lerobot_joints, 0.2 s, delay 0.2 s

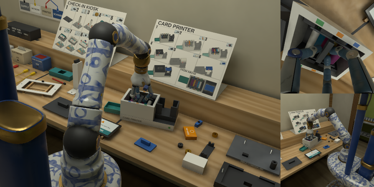R joints -21 33 -18 90 11 56 -104, 567 75 99, 3 0 -100, -24 97 -1, 18, tips 0 -23 146, 11 7 145, -13 8 144. Torso joints 467. Base. Camera -497 -477 817, 77 40 -50, 49 -87 7
{"j1.pos": -21.2, "j2.pos": 33.5, "j3.pos": -17.9, "j4.pos": 89.9, "j5.pos": 11.4, "j6.pos": 56.5, "j7.pos": -103.8, "grip.pos": 13, "thumb_x.pos": 0.0, "thumb_y.pos": -23.5, "thumb_z.pos": 145.5, "index_x.pos": 10.7, "index_y.pos": 7.5, "index_z.pos": 144.9, "middle_x.pos": -13.1, "middle_y.pos": 7.5, "middle_z.pos": 143.5, "t1.pos": 466.9, "forward.pos": 0.0, "left.pos": 0.0, "turn_left.pos": 0.0}

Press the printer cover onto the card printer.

{"j1.pos": -22.7, "j2.pos": 30.0, "j3.pos": -18.2, "j4.pos": 87.6, "j5.pos": 9.8, "j6.pos": 62.0, "j7.pos": -101.0, "grip.pos": 12, "thumb_x.pos": 0.0, "thumb_y.pos": -22.1, "thumb_z.pos": 145.9, "index_x.pos": 11.9, "index_y.pos": 7.6, "index_z.pos": 145.0, "middle_x.pos": -13.7, "middle_y.pos": 8.2, "middle_z.pos": 143.5, "t1.pos": 467.0, "forward.pos": 0.0, "left.pos": 0.1, "turn_left.pos": 0.0}
